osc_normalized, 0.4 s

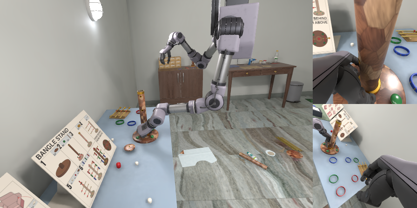R 480 -300 1173, 0 0 -100, 71 71 0, 24, tips 15 27 124, 22 66 125, 5 66 125, -11 40 66, -27 37 59. L 517 214 790, 13 -54 -83, -93 -36 10, 34, tips 15 -13 124, 23 -79 126, 5 -45 63, -12 -42 56, -28 -40 51. Base. Camera 111 1138 1380, 30 -88 -36, -95 -29 -7

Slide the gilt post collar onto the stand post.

[0.000, 0.000, 0.000, 0.000, 0.000, 0.000, 0.50, 0.000, 0.000, 0.000, 0.000, 0.000, 0.000, 0.000, 0.000, 0.000, 0.000, 0.000, 0.000, 0.000, 0.000, 0.000, 0.001, -0.002, -0.004, 0.000, 0.000, 0.000, 0.30, -0.007, 0.080, 0.006, 0.006, -0.075, 0.007, 0.000, 0.000, 0.000, 0.000, 0.000, 0.000, 0.000, 0.000, 0.000, 0.000, 0.000, 0.000]
